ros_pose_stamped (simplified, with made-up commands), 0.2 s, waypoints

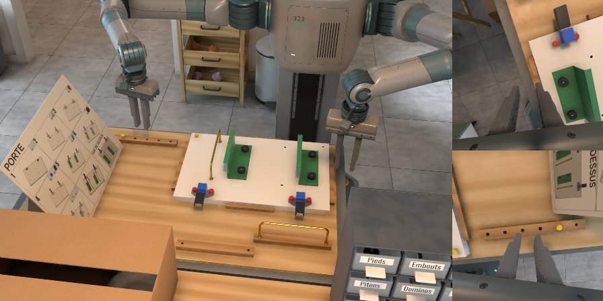R 394 -530 884, -1 1 -100, -26 -97 -1, 24. L 564 100 930, 0 0 -100, -18 -98 0, 30. Base. Camera 1725 -69 1935, -76 -11 -65, -13 99 -1
right_pose: {position: {x: 0.3938, y: -0.5301, z: 0.8839}, orientation: {x: -0.991, y: 0.131, z: 0.003, w: 0.003}}
right_gripper: {position: 0.0236}
left_pose: {position: {x: 0.5644, y: 0.0995, z: 0.9300}, orientation: {x: -0.996, y: 0.088, z: 0.001, w: 0.000}}
left_gripper: {position: 0.0302}
base: {forward: 0.0000, left: 0.0000, turn_left: 0.000}

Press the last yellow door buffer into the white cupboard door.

right_pose: {position: {x: 0.4017, y: -0.5999, z: 0.8625}, orientation: {x: -0.991, y: 0.130, z: -0.001, w: -0.001}}
right_gripper: {position: 0.0266}
left_pose: {position: {x: 0.5644, y: 0.1003, z: 0.9299}, orientation: {x: -0.996, y: 0.088, z: 0.001, w: 0.000}}
base: {forward: 0.0003, left: -0.0005, turn_left: 0.000}
